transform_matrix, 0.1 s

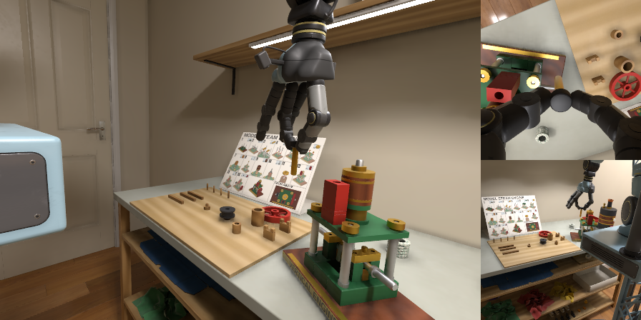R 549 -118 1073, 4 6 -100, 45 89 7, 18, tips 0 -22 175, 30 100 174, 0 19 177, -30 95 176. Camera 132 -349 1096, 73 66 -15, 68 -74 5
matrix: -0.895 0.445 0.039 0.549 0.447 0.892 0.063 -0.118 -0.007 0.074 -0.997 1.073; gripper: 0.018; thumb: 0.000 -0.022 0.175; index: 0.030 0.100 0.174; middle: 0.000 0.019 0.177; ring: -0.030 0.095 0.176

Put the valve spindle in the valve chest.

matrix: -0.865 0.500 0.035 0.542 0.502 0.863 0.057 -0.167 -0.001 0.066 -0.998 1.101; gripper: 0.003; thumb: 0.000 0.001 0.165; index: 0.030 0.100 0.175; middle: 0.000 -0.014 0.160
